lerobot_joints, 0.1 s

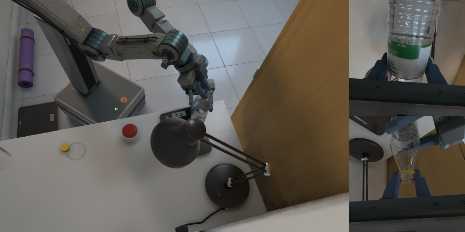R joints 40 -11 82 -6 -83 -6, 792 -126 241, 62 9 -78, -15 99 0, 26. L joints 41 -16 35 90 -46 -108, 798 -132 145, 54 -84 0, 84 54 0, 60. Torso joints 879. Camera 898 -588 920, -19 42 -89, 85 52 6
{"right_j1.pos": 39.9, "right_j2.pos": -11.4, "right_j3.pos": 82.0, "right_j4.pos": -6.1, "right_j5.pos": -83.5, "right_j6.pos": -5.8, "right_grip.pos": 23, "left_j1.pos": 41.2, "left_j2.pos": -15.9, "left_j3.pos": 35.1, "left_j4.pos": 90.3, "left_j5.pos": -45.6, "left_j6.pos": -107.8, "left_grip.pos": 55, "t1.pos": 878.8}

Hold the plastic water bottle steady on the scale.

{"right_j1.pos": 39.8, "right_j2.pos": -11.5, "right_j3.pos": 82.2, "right_j4.pos": -6.2, "right_j5.pos": -83.6, "right_j6.pos": -5.9, "right_grip.pos": 18, "left_j1.pos": 41.1, "left_j2.pos": -15.9, "left_j3.pos": 35.3, "left_j4.pos": 90.2, "left_j5.pos": -45.7, "left_j6.pos": -107.5, "left_grip.pos": 46, "t1.pos": 878.8}
